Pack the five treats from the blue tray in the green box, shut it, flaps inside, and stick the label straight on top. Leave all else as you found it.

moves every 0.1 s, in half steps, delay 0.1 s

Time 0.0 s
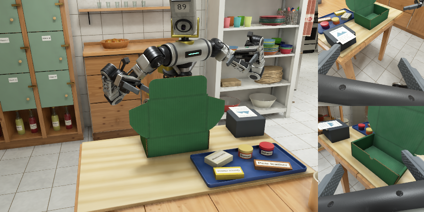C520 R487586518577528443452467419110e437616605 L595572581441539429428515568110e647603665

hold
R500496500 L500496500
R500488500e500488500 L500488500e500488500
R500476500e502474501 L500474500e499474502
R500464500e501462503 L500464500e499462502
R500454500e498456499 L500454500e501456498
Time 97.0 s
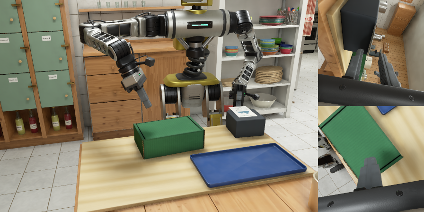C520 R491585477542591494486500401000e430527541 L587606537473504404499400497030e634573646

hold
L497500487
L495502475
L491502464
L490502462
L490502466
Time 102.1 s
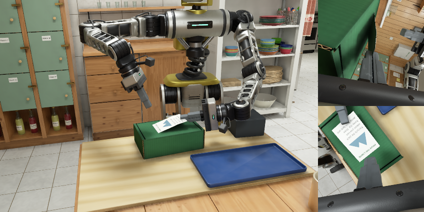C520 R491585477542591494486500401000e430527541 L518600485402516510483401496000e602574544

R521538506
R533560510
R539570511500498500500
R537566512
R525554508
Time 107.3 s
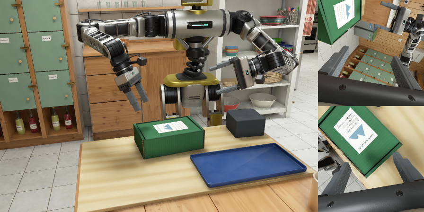C520 R480583478541591489473500404080e425526549 L548567492405532506468405503080e638565549

R440482490500506500500
R470490494500504500500
hold
R500500500
hold
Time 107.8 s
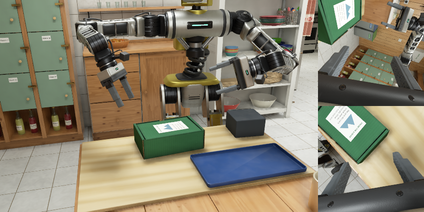C520 R472580477541591487470500405080e424526552 L548567492405532506468405503080e638565549

hold
hold
hold
hold
hold
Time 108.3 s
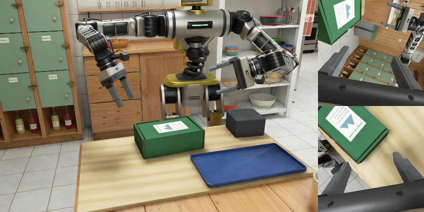C520 R472580477540591487470500405080e424526552 L548567492405532506468405503080e638565549

done
